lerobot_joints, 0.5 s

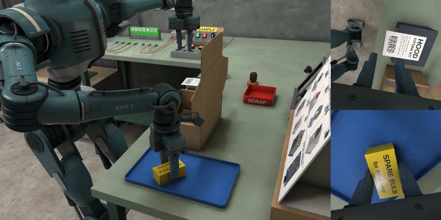R joints 76 43 -89 93 79 -82 -4, 487 -214 31, 0 0 -100, 81 -59 0, 39. L joints 92 73 -77 128 -80 102 -33, 336 287 211, 0 0 -100, 100 1 0, 30. Torso joints 432. Base. Camera 775 -797 549, -39 79 -46, 91 42 -5
{"right_j1.pos": 75.7, "right_j2.pos": 43.4, "right_j3.pos": -89.3, "right_j4.pos": 92.8, "right_j5.pos": 78.9, "right_j6.pos": -81.6, "right_j7.pos": -3.9, "right_grip.pos": 36, "left_j1.pos": 92.0, "left_j2.pos": 73.2, "left_j3.pos": -76.5, "left_j4.pos": 128.4, "left_j5.pos": -79.5, "left_j6.pos": 101.7, "left_j7.pos": -33.2, "left_grip.pos": 27, "t1.pos": 431.6, "forward.pos": 0.0, "left.pos": 0.0, "turn_left.pos": 0.0}

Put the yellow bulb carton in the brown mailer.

{"right_j1.pos": 82.4, "right_j2.pos": 45.7, "right_j3.pos": -85.8, "right_j4.pos": 98.6, "right_j5.pos": 84.3, "right_j6.pos": -89.6, "right_j7.pos": -1.9, "right_grip.pos": 34, "left_j1.pos": 92.1, "left_j2.pos": 73.2, "left_j3.pos": -76.5, "left_j4.pos": 128.4, "left_j5.pos": -79.5, "left_j6.pos": 101.7, "left_j7.pos": -33.2, "left_grip.pos": 27, "t1.pos": 431.1, "forward.pos": 0.0, "left.pos": 0.1, "turn_left.pos": 0.0}
